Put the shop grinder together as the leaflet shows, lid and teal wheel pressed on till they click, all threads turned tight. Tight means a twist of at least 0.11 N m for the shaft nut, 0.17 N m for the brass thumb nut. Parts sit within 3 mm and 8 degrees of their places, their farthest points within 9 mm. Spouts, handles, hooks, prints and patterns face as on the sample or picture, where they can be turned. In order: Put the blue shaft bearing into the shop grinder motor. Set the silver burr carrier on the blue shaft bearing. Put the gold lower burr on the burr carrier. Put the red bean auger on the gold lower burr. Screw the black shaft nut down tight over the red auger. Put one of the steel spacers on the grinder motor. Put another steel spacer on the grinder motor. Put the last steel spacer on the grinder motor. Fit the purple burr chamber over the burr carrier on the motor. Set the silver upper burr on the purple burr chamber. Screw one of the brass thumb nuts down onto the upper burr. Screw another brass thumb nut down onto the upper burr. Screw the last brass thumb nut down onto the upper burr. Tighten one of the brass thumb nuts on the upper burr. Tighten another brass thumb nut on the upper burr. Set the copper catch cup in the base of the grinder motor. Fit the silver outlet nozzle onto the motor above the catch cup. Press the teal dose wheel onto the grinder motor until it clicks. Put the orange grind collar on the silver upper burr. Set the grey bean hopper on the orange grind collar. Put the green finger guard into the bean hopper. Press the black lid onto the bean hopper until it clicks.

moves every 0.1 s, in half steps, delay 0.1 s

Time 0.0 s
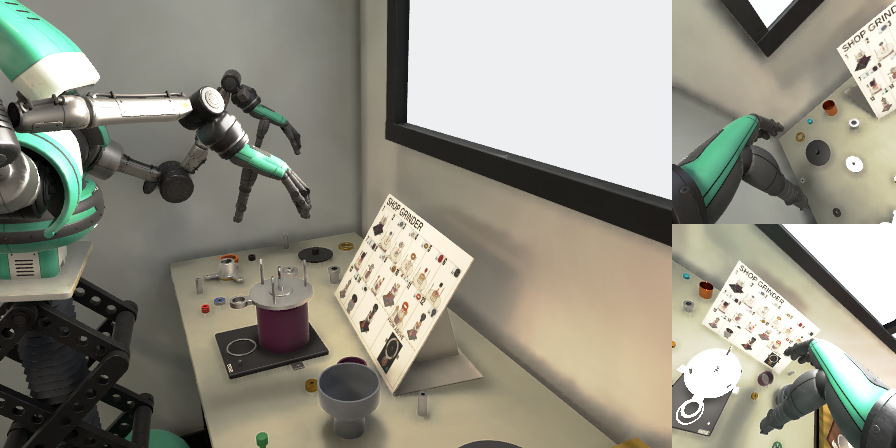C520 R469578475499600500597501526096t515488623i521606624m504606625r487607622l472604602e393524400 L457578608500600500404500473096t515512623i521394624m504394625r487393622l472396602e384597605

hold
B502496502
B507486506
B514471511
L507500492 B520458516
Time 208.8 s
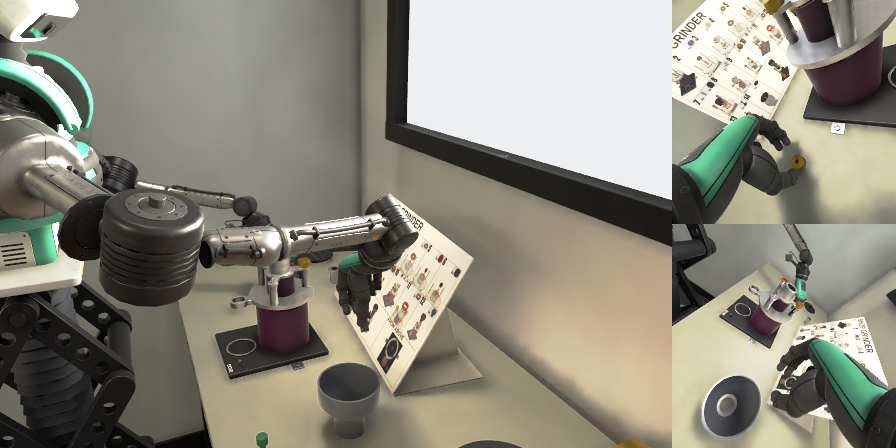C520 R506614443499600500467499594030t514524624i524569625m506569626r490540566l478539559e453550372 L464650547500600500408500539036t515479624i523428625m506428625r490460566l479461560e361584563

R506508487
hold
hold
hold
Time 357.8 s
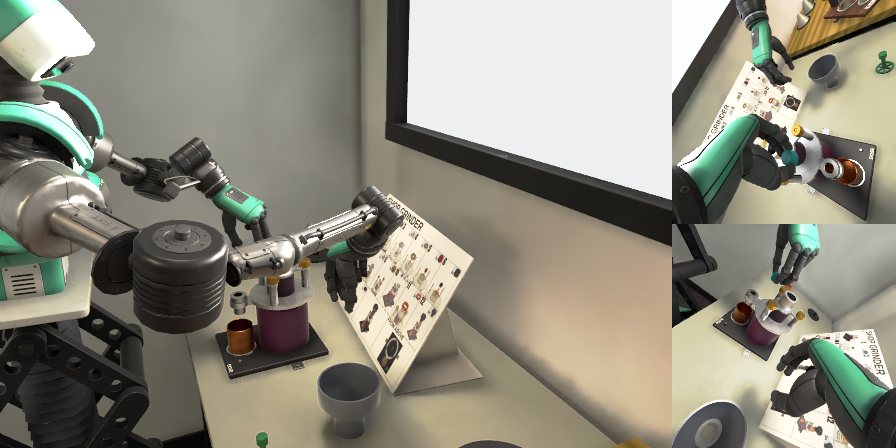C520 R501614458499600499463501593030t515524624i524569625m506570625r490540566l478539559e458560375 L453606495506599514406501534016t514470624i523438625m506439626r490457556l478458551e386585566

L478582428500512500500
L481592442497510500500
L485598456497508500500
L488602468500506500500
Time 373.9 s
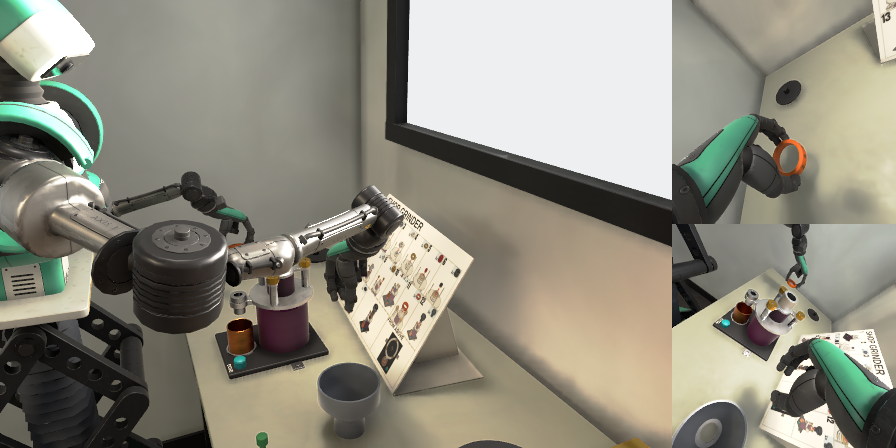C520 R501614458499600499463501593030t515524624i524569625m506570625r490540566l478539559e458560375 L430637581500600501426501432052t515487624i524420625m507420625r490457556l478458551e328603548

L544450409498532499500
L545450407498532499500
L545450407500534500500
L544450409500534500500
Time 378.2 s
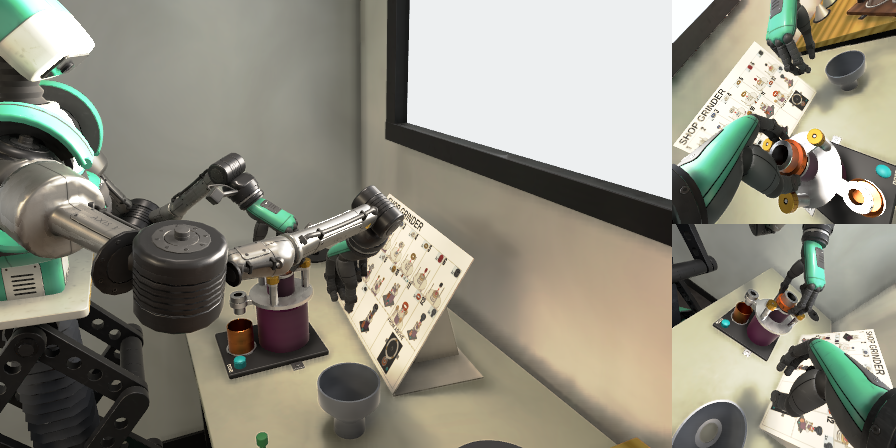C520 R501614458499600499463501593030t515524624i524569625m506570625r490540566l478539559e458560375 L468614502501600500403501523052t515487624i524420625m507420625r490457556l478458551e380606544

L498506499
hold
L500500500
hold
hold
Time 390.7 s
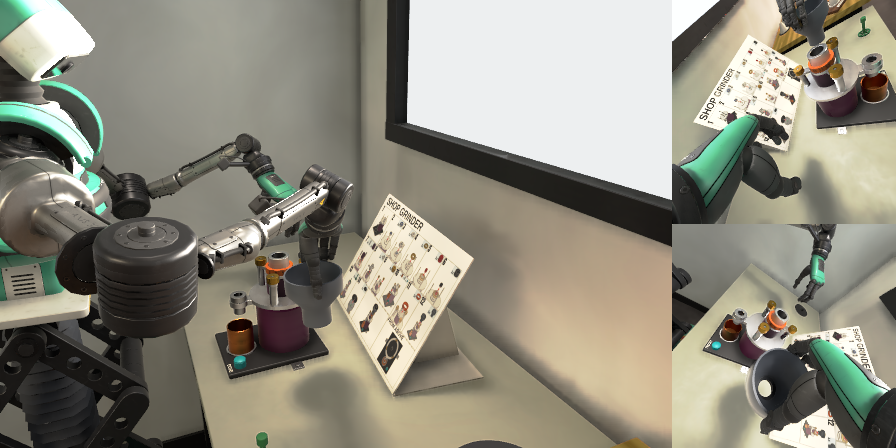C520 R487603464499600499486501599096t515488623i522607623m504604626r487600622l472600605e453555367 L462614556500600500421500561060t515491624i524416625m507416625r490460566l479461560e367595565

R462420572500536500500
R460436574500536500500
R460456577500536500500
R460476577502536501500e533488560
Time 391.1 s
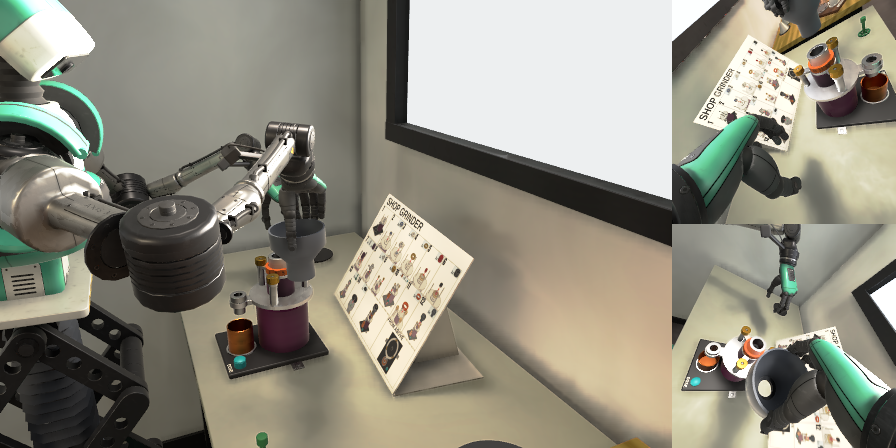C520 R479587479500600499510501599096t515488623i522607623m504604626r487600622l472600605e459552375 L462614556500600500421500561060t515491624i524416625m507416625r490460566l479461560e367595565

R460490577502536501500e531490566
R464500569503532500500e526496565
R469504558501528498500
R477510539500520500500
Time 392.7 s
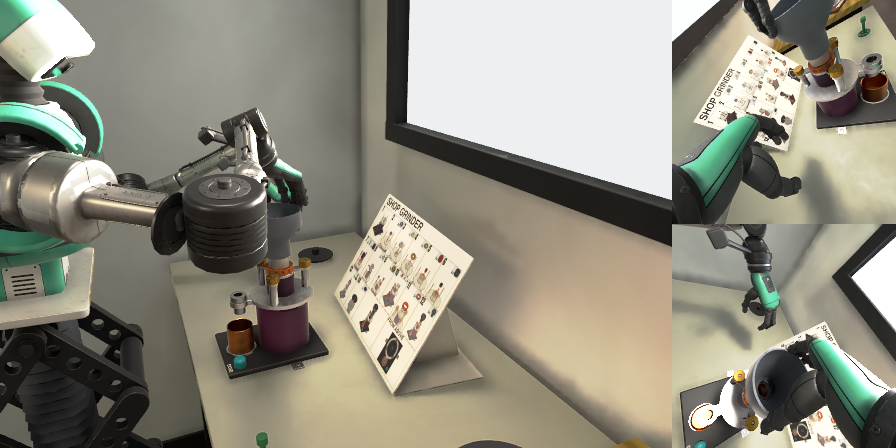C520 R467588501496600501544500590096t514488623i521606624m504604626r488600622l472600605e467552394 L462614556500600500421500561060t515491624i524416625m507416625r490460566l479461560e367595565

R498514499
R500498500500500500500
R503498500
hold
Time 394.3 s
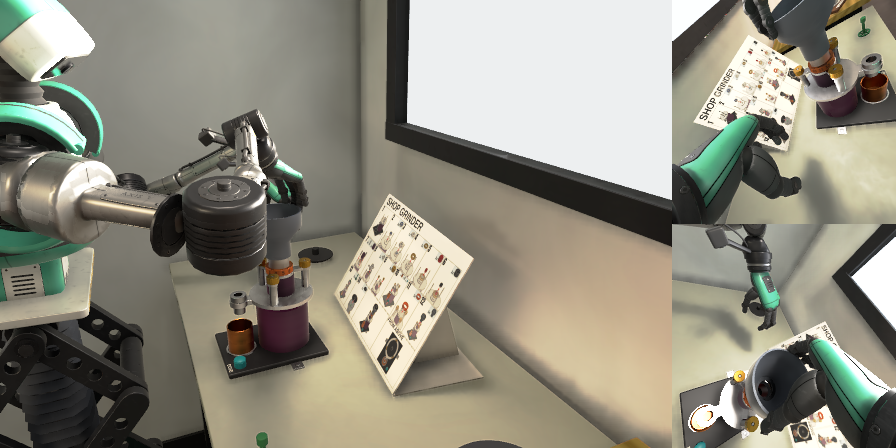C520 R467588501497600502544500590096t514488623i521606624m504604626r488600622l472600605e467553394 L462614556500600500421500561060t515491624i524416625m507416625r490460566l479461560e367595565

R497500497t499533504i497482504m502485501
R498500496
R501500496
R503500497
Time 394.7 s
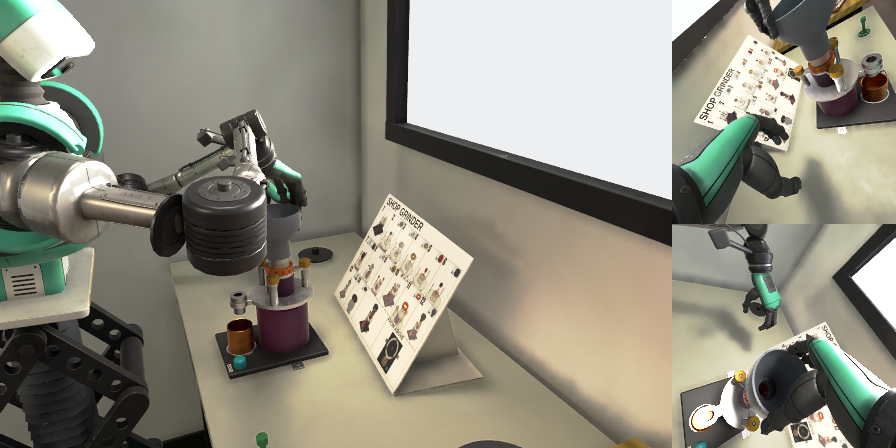C520 R467588501497600502544500590096t514488623i520606623m504604626r487600622l472600605e467553394 L462614556500600500421500561060t515491624i524416625m507416625r490460566l479461560e367595565

R503502500
R502502501
R499502502
hold
hold
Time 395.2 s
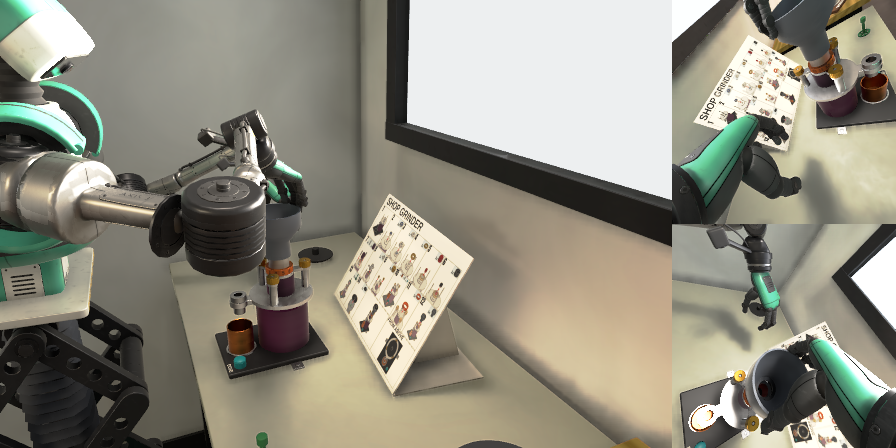C520 R467588501497600502544500590096t514488623i520606623m504604626r487600622l472600605e467553394 L462614556500600500421500561060t515491624i524416625m507416625r490460566l479461560e367595565

hold
R500504500
R500508500
R500512500
R500518500
R502500501500500500500
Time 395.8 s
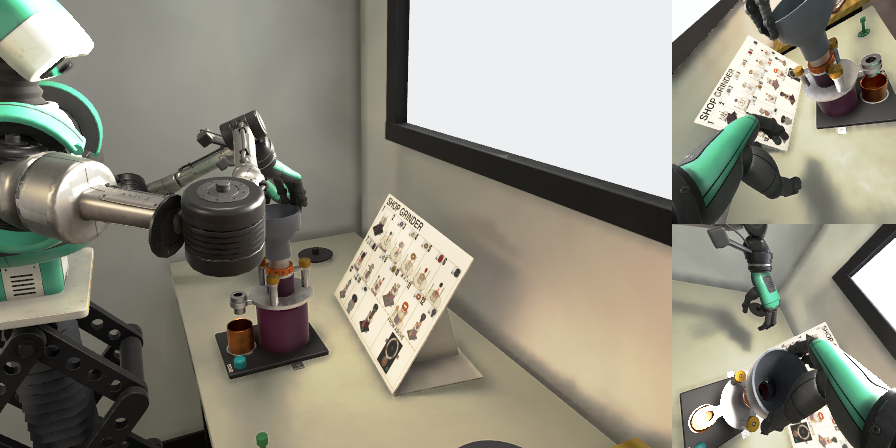C520 R467589501497600502544500590096t514488623i520606623m504604626r487600622l472600605e467553394 L462614556500600500421500561060t515491624i524416625m507416625r490460566l479461560e367595565

R502484501500500500500
hold
hold
hold
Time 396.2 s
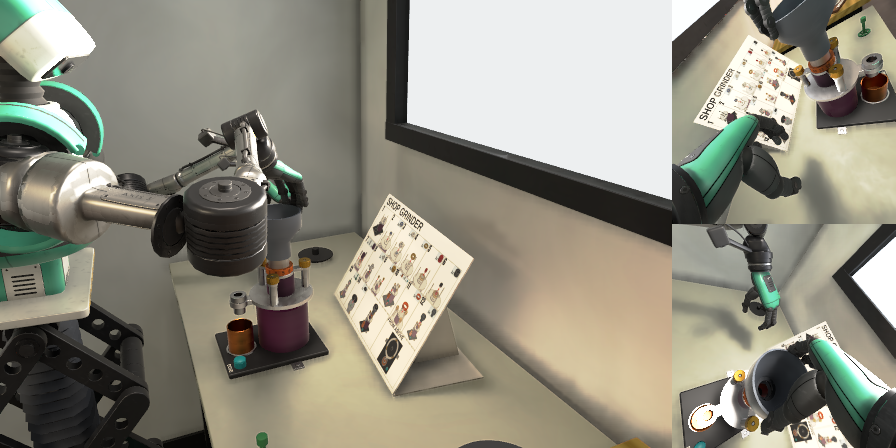C520 R467588501497600502544500590096t514488623i520606624m504604626r487600622l472600605e467553394 L462614556500600500421500561060t515491624i524416625m507416625r490460566l479461560e367595565

hold
hold
hold
hold
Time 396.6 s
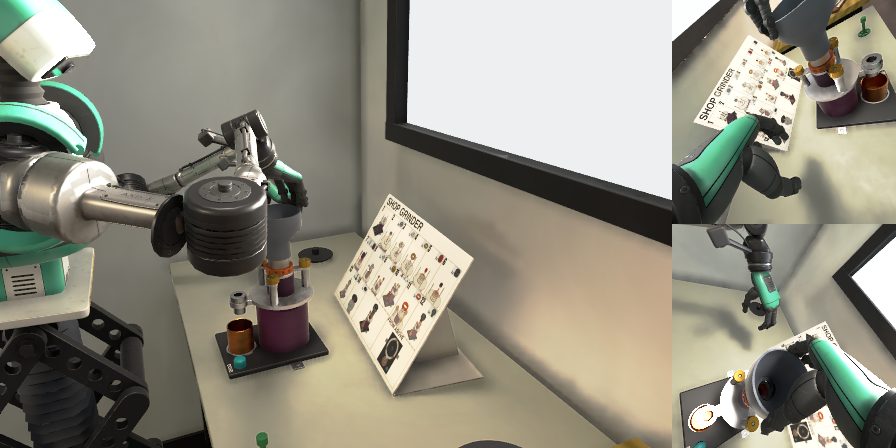C520 R467588501497600502544500590096t514488623i520606624m504604626r487599622l472600605e467553394 L462614556500600500421500561060t515491624i524416625m507416625r490460566l479461560e367595565

hold
R498494499
R498488499t500532504i498481504
R500488500
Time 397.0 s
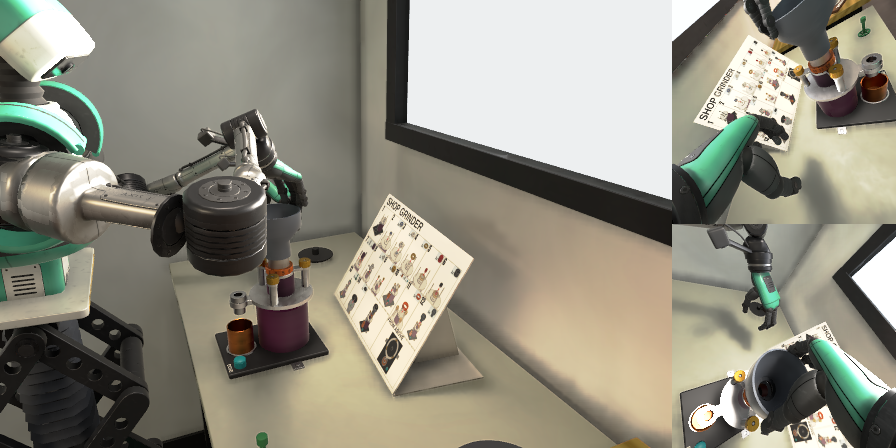C520 R467588501497600502544500590096t514488623i520606624m504604626r487599622l472600605e467553394 L462614556500600500421500561060t515491624i524416625m507416625r490460566l479461560e367595565

hold
hold
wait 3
R501502498
R501506498
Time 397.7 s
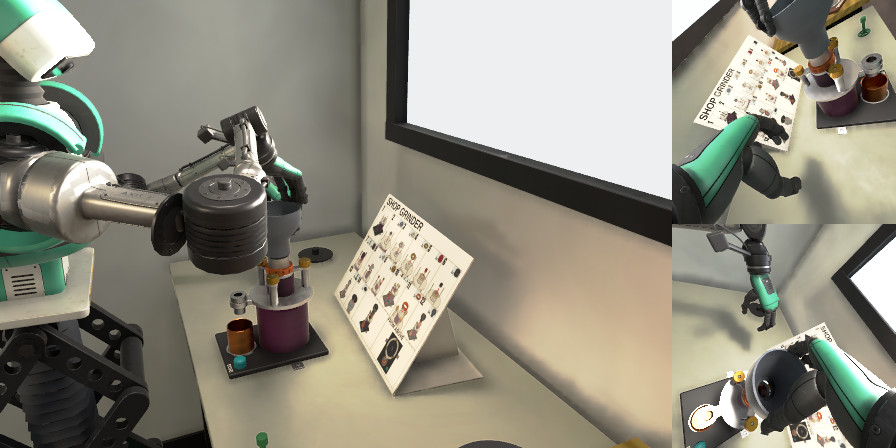C520 R467587501497600502544500590096t514488623i520606624m504604626r487599622l472600605e467552394 L462614556500600500421500561060t515491624i524416625m507416625r490460566l479461560e367595565

R501510498
R500510500
R500510500
R500510500
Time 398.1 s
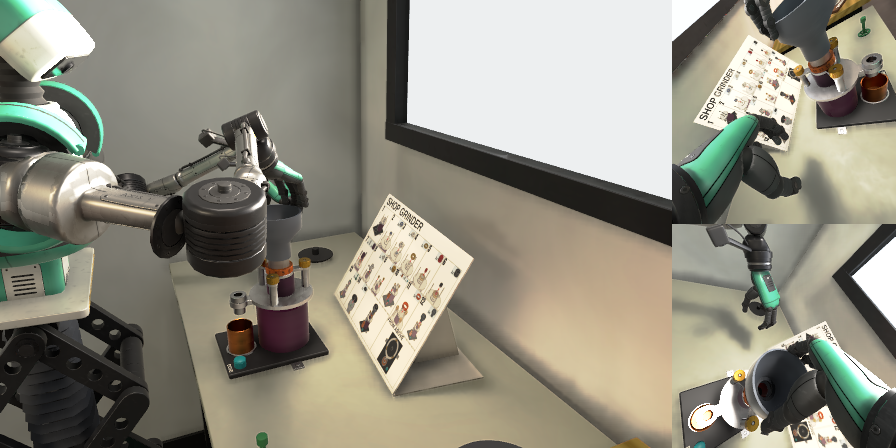C520 R467589501497600502544500590096t514488623i520606624m504604626r487599622l472600605e467553394 L462614556500600500421500561060t515491624i524416625m507416625r490460566l479461560e367595565

R500512500
R500512500
R500510500
R500510500
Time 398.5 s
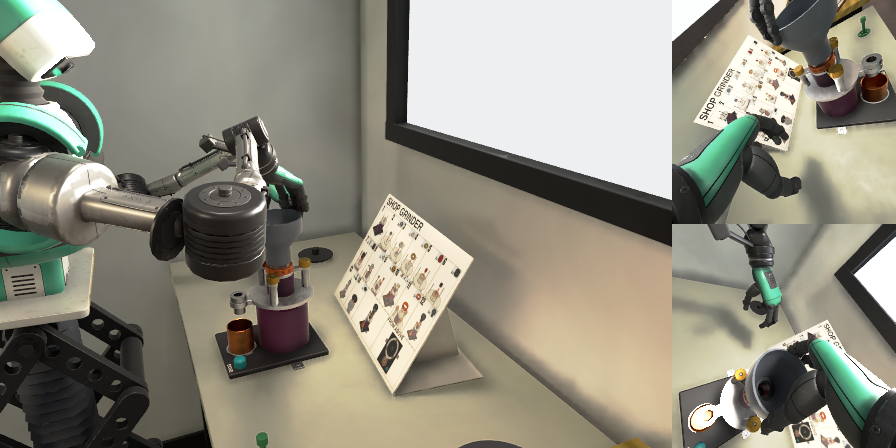C520 R467591501497600502544500590096t514488623i520606624m504604626r487599622l472600605e467554394 L462614556500600500421500561060t515491624i524416625m507416625r490460566l479461560e367595565

R498510499
R498508499
hold
hold
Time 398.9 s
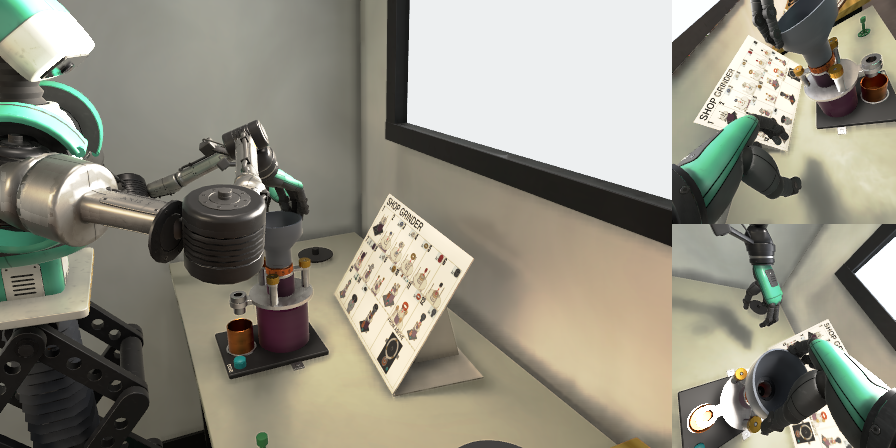C520 R467593501497600502544499590096t514487623i520606624m504604626r487599622l472600605e466555393 L462614556500600500421500561060t515491624i524416625m507416625r490460566l479461560e367595565

R500500500
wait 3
Rt500531504
R500500500
Rt500518504i499489503m501491501r500497501
R500500500499498502500t500503501i500498501m500499500r500499500
Rt500499500i500501500m500501500r500501500l500501500
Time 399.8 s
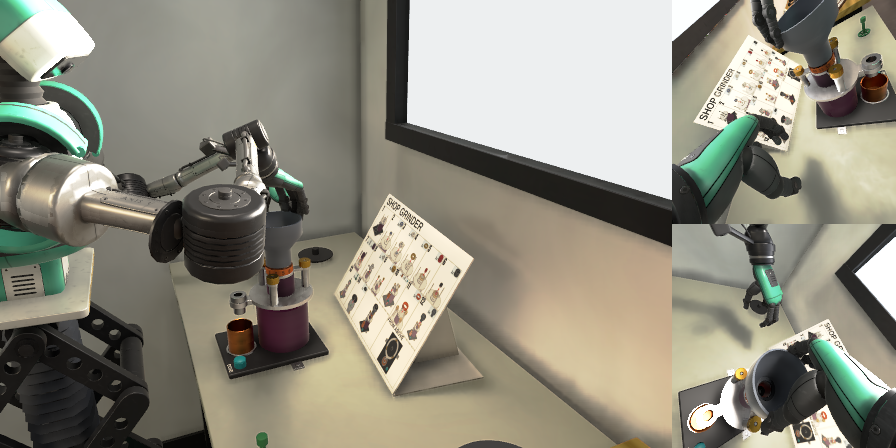C520 R467592501497600502544500590096t514487622i520606624m504604626r487599622l472600605e466555394 L462614556500600500421500561060t515491624i524416625m507416625r490460566l479461560e367595565

Ri500501499m500502499r500502500l500501499
R500500500498502499500t500499500i499501499m500502499r500503500l500502499
R500500500498500499500i499502498m500503498r500503500l500504498
R499498502t501495498i500508495m500508496r500511496l499510494
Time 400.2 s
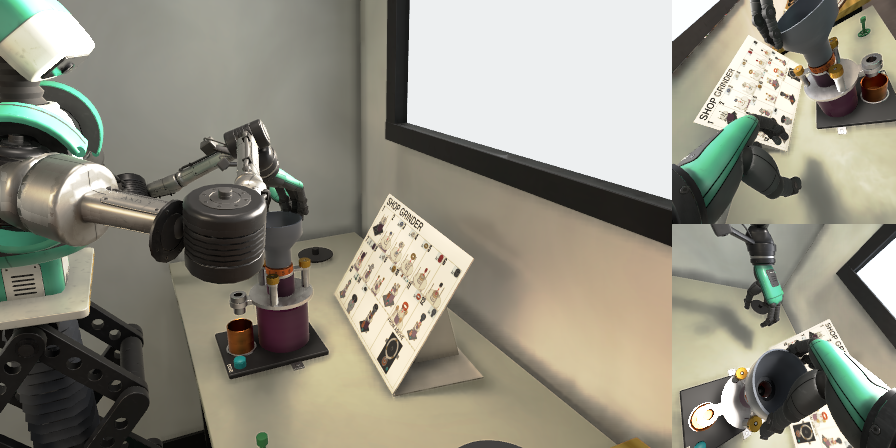C520 R467592501496600501544501590096t514484621i521608622m503606625r487602622l473599605e466555394 L462614556500600500421500561060t515491624i524416625m507416625r490460566l479461560e367595565

R500498500500500500500t501491494i501511493m500510495r500513494l500508495
R500492500i501507495m501506496
R500480500500502500500t500497497i501502499l500505496
R500470500t500502500i500498502l499505496
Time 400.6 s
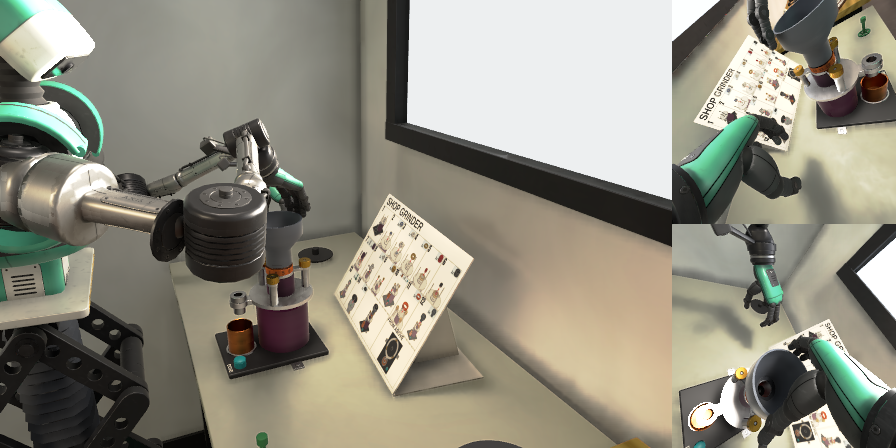C520 R467592501497600501544501590096t515475617i521618616m504615621r487614617l473607600e467555394 L462614556500600500421500561060t515491624i524416625m507416625r490460566l479461560e367595565

R500468500t500502501i500497503m500501500
R498476499t502502500l499504497
R500486500l499504497
Rt500501500
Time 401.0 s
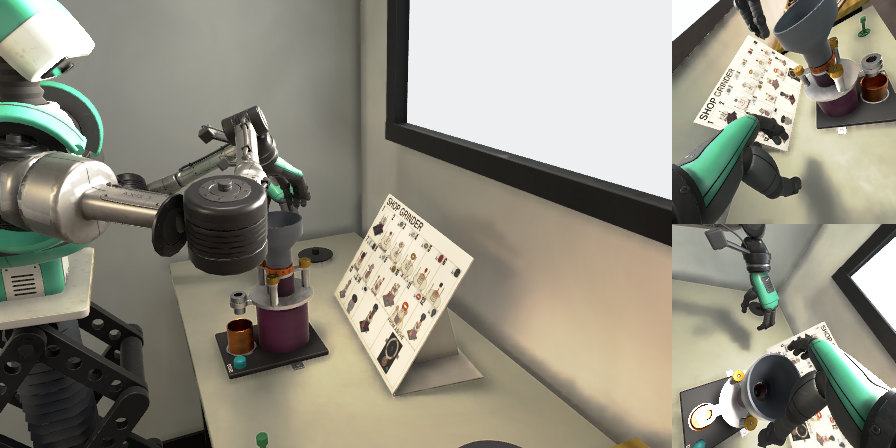C520 R467586501497600501544501590096t515477617i521615619m504616620r487615616l472609599e467552395 L462614556500600500421500561060t515491624i524416625m507416625r490460566l479461560e367595565

hold
Rt499500500
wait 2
Rt500501500i500499500m500499500
Rt500503502i501497502m500497501r500485503l500497502
Rt500506504i502494504m501494503r501450496l502468510
Rt500508505i503492505m502493505r502429469l505438497
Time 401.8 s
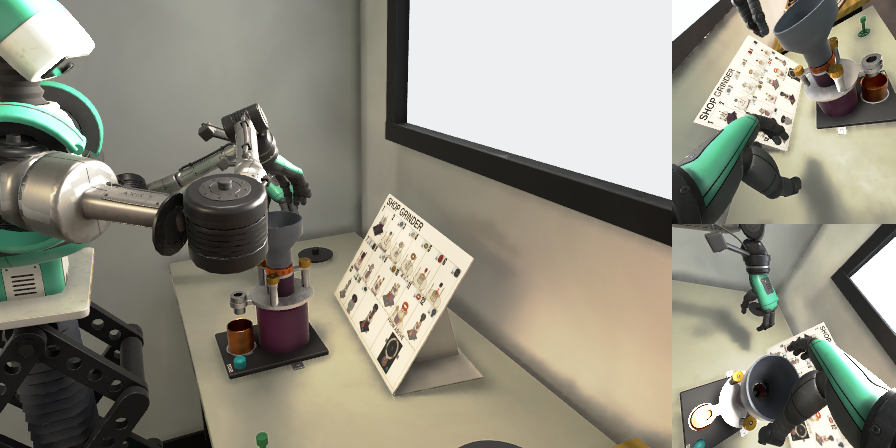C520 R467586501497600501544501590096t515480618i521614619m504615620r487612617l472611598e467552395 L462614556500600500421500561060t515491624i524416625m507416625r490460566l479461560e367595565

Rm502493504r503444453l507434467
Rr502474456l504461456
Rr501495477l501490467
Rl500499488
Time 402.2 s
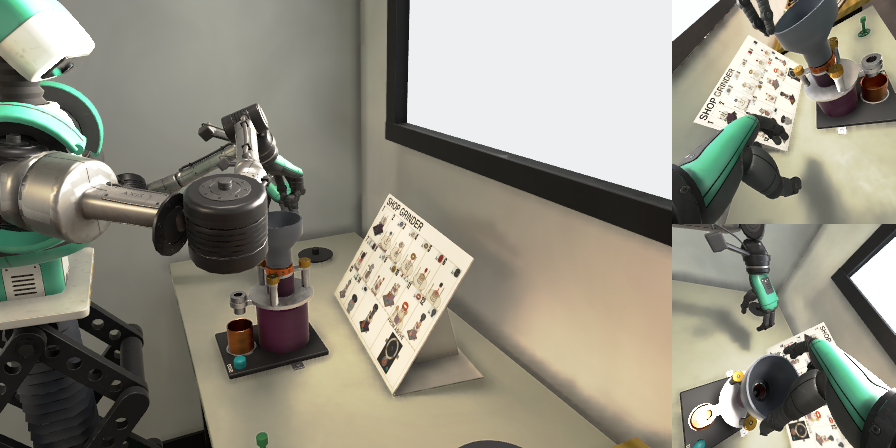C520 R467586501497600501544501590096t515487623i524606624m506607625r490540575l479539575e467552395 L462614556500600500421500561060t515491624i524416625m507416625r490460566l479461560e367595565

R498498499r500501497l501500497
R498488496500496500500r500500498l501499497
R501474490500492500500t500502500i500498500m500498500l501501497
R501472477500484500500t500507501i500493501m500492500
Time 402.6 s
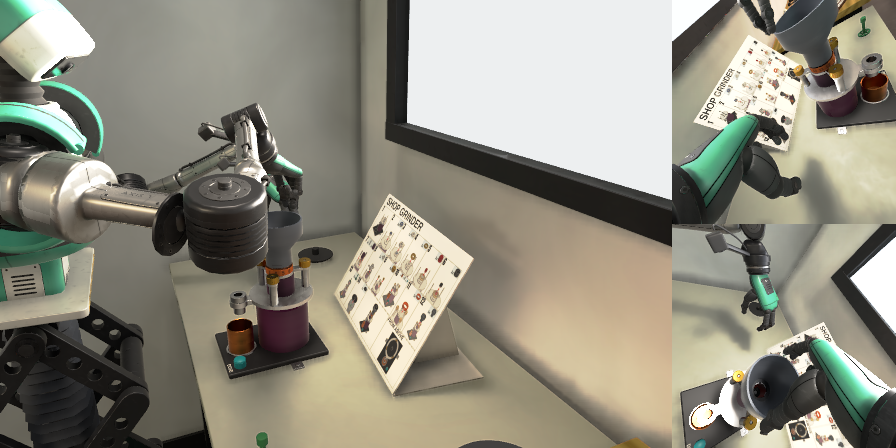C520 R467585501497600501543501590096t515487623i524606624m506606625r490540567l479539562e467552394 L462614556500600500421500561060t515491624i524416625m507416625r490460566l479461560e367595565

R500480463500474500500t500512501i500488501m500487500
R501492453500466500500t500514501i500486500m500487500
R500500448500462500500i500488500m500488500
R500504445500460500500i500488500m500488500
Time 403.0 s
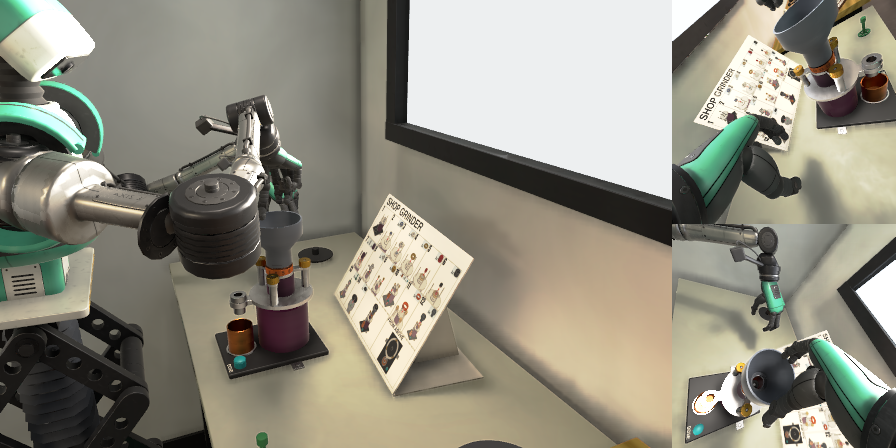C520 R467581494497600500528501596081t515497624i524593625m506594625r490540566l479539560e465551388 L462614556500600500421500561060t515491624i524416625m507416625r490460566l479461560e367595565

R500504445500460500500i500487500m500488500
R502504446500460500500t500501498i500488500m500488500
R502504446500460500500t500507499i500488500m500488500
R500508445499460502500t500512500i500495500m500490500
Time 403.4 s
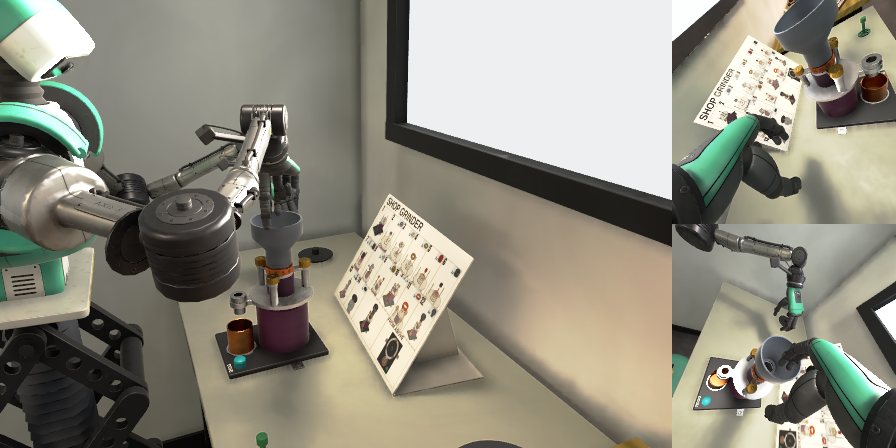C520 R467582483497600500500500600059t515504624i524578625m506579625r490540566l479539560e461552378 L462614556500600500421500561060t515491624i524416625m507416625r490460566l479461560e367595565

R500510445498460499500t500512500i500495500m500495500
R500518445498458499500t500512500m500497500
R502524446500458500500t500504500i500499500m500499500e482500474
R502534446499460502500t500510499i499494499m500494499r500501499l500500498
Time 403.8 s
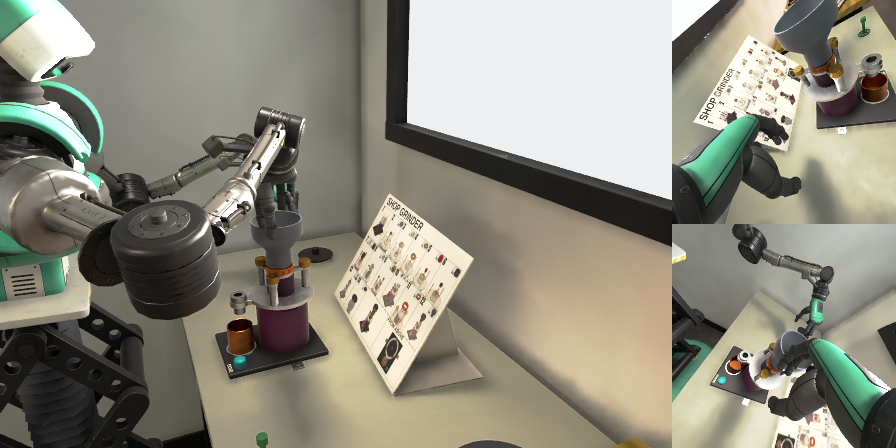C520 R467584472498600499472500596038t515517624i524570625m506570625r490540566l479539560e456553371 L462614556500600500421500561060t515491624i524416625m507416625r490460566l479461560e367595565

R500542445500460500500t500502500i500499500m500499500r500501500l500499500
R499548446500460500500t500502500
R502550446498460499500t500501501m500503501r500500501l500500501
R502550446498458499500
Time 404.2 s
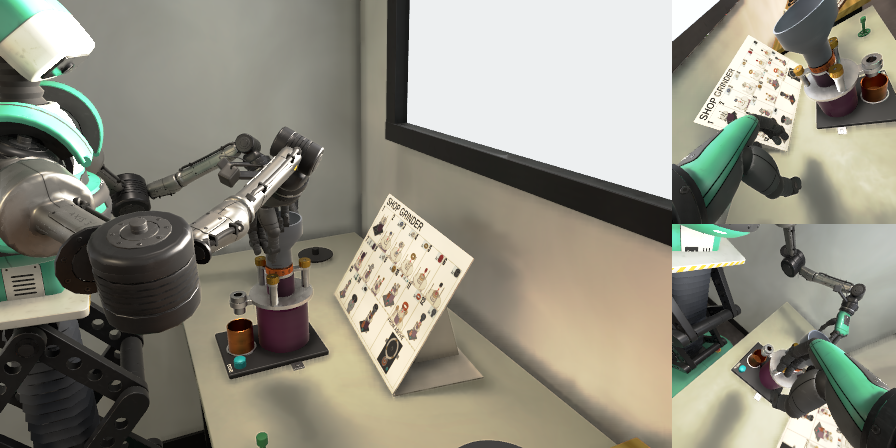C520 R468592460498600499446499584030t515523624i524568625m506568625r490541566l479539560e453554366 L462614556500600500421500561060t515491624i524416625m507416625r490460566l479461560e367595565

R500550445500458500500m500501500
R499548446500460500500t500501500
R500548445500460500500
R502548446498460499500
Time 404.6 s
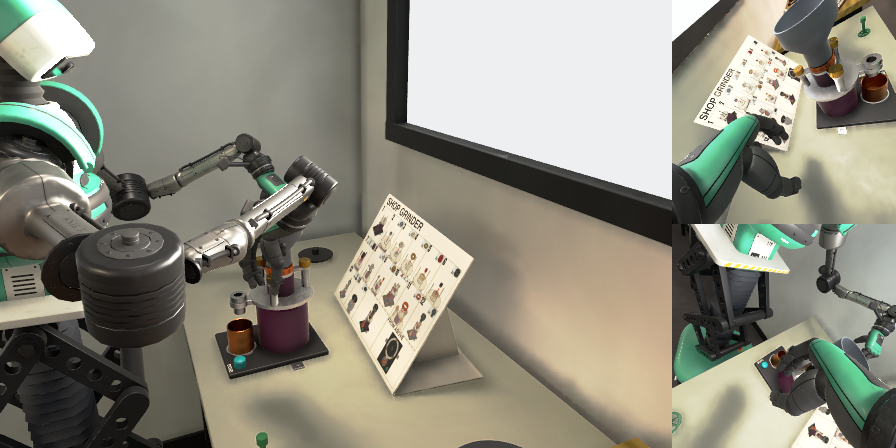C520 R467602449498600499424499565030t515524625i524569625m506569625r490540566l478539560e450556364 L462614556500600500421500561060t515491624i524416625m507416625r490460566l479461560e367595565

R502548446500460500500
R502548446500460500500
R500550445500460500500
R500550445498460499500
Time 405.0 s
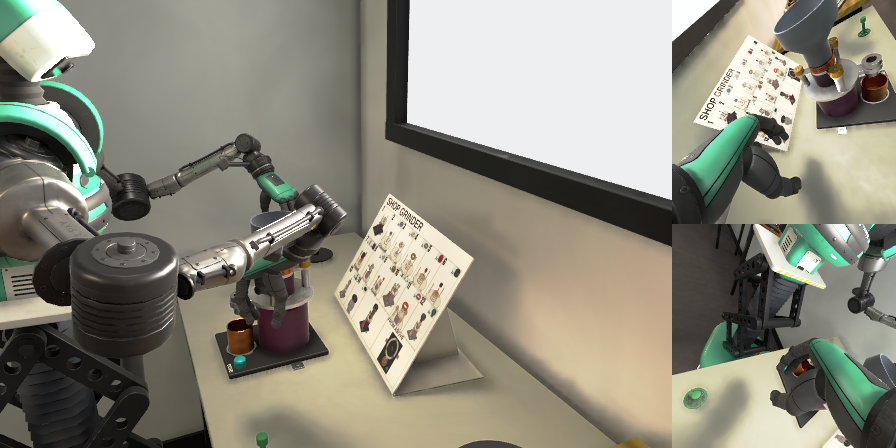C520 R468612438498600499409499541029t515525625i524569625m506569625r490540566l478539560e448558362 L462614556500600500421500561060t515491624i524416625m507416625r490460566l479461560e367595565

R499548446500460500500
R502548446500460500500
R500548445500460500500
R502548446498460499500
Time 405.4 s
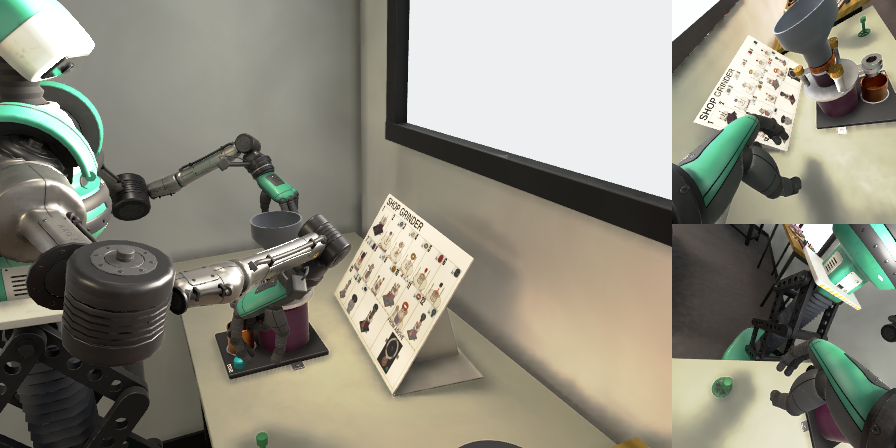C520 R468623427499600499401499514029t515525625i524569625m506569625r490540566l478539560e447560361 L462614556500600500421500561060t515491624i524416625m507416625r490460566l479461560e367595565

R500546448500462500500e497500497
R499544455500466500500e497498497
R500540463501472498500
R499534473500480500500
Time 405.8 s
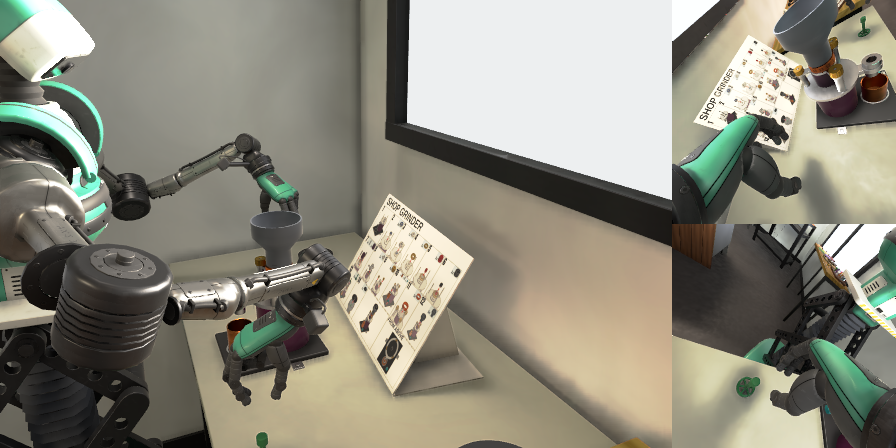C520 R468632416499600499401499487029t515525625i524569625m506569625r490540566l478539560e446560361 L462614556500600500421500561060t515491624i524416625m507416625r490460566l479461560e367595565

R500526482498486499500
R501514490498492499500
R500506497
hold
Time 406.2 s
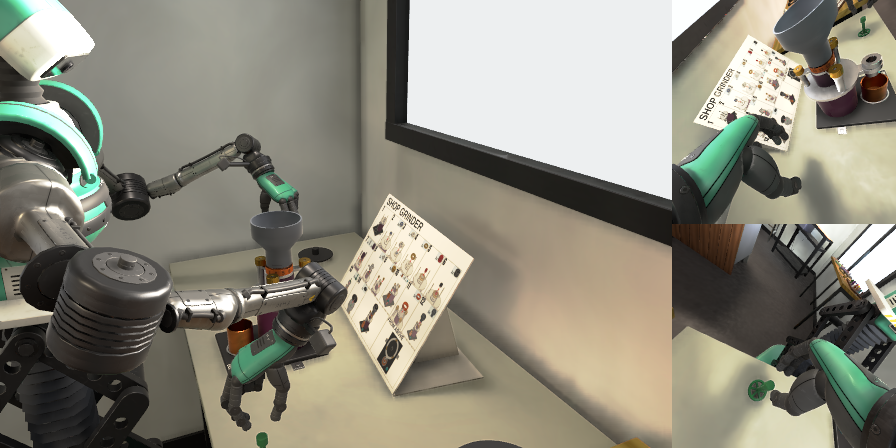C520 R468638412500600499403499476029t515525625i524569625m506569625r490540566l478539560e445561360 L462614556500600500421500561060t515491624i524416625m507416625r490460566l479461560e367595565

hold
hold
R500512500
R500524500
R500536500
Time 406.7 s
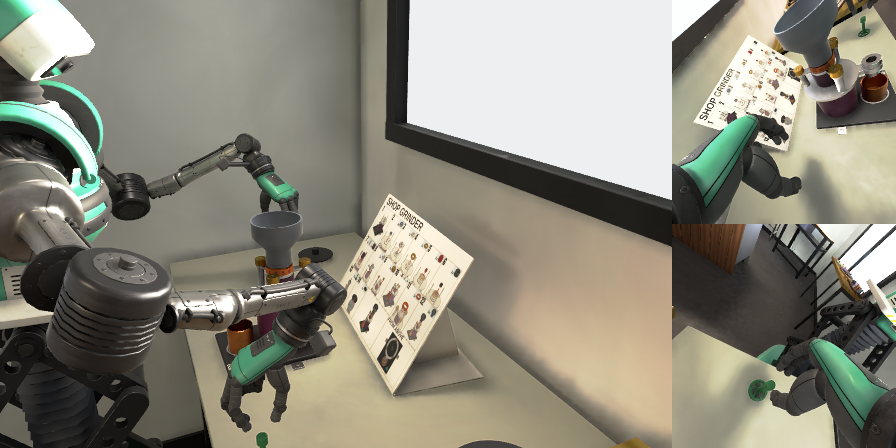C520 R468639412500600499403499476029t515525625i524569625m506569625r490540566l478539560e445561361 L462614556500600500421500561060t515491624i524416625m507416625r490460566l479461560e367595565

R500538500
R498534499
R498524499
R500510500
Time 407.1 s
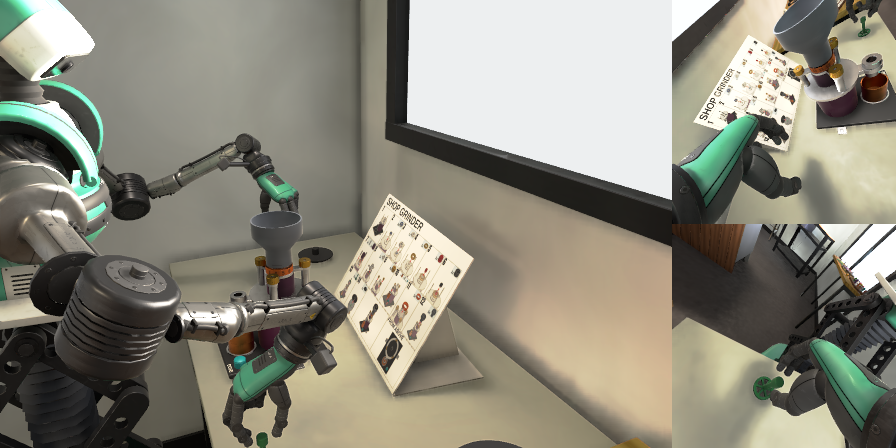C520 R468646412499600499403499476029t515525625i524569625m506569625r490540566l478539560e446564363 L462614556500600500421500561060t515491624i524416625m507416625r490460566l479461560e367595565

hold
hold
Rt500506500i500495500m500495500
R500500500
Rt500506500i500495500m500495500
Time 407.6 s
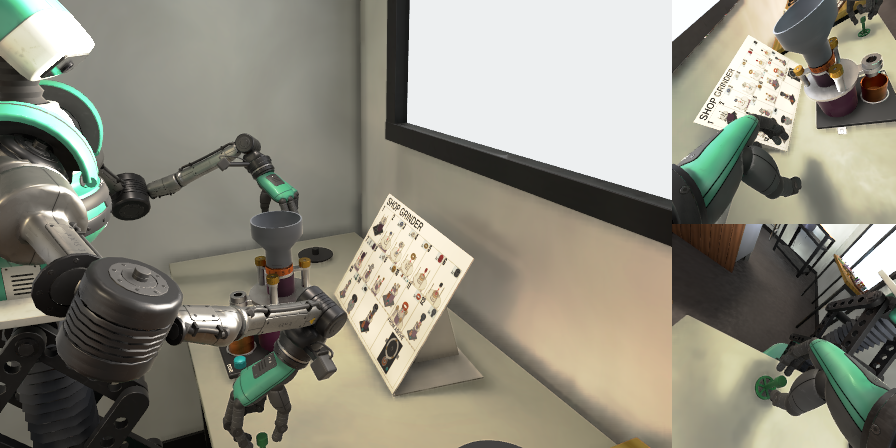C520 R468648412500600499403499476028t515526625i524568625m506569625r490540566l478539560e446565363 L462614556500600500421500561060t515491624i524416625m507416625r490460566l479461560e367595565

Rt500505500i500495500m500495500
Rt499505500i500495500m500495500
Rt499505500i500495500m500495500
Ri500494500m500495500
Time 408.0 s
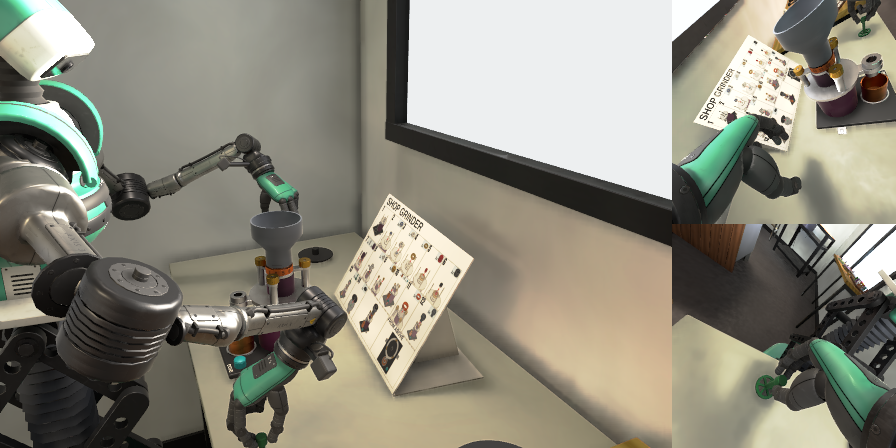C520 R468648412500600499403499476014t515533625i524561626m506562625r490540566l478539560e446565363 L462614556500600500421500561060t515491624i524416625m507416625r490460566l479461560e367595565

Rt500502499i500498500m500499500
Rt501508497i499498498m500497498r500500499l500500499
Rt502514495i499496498m500495497r500500497l501500497
Rt502517494i498494497m500493496
